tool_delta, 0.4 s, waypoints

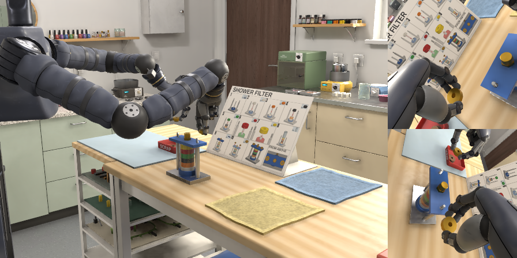R 26 327 1382, 0 100 0, -19 0 98, 21, tips 15 29 124, 24 66 125, 6 65 124, -10 42 56, -22 42 51. L -70 327 1585, 0 100 0, -99 0 -12, 19, tips 15 -30 124, 24 -63 125, 5 -65 125, -11 -43 56, -22 -42 51. Base. Camera 1370, 0 23 97, 100 2 0

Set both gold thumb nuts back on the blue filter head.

R510551505500500472486t502520494i498489497m500490497r500500500l501499501 L548500499500500465485t503474490i497515495m500513495r500500500l501501501 B500500500
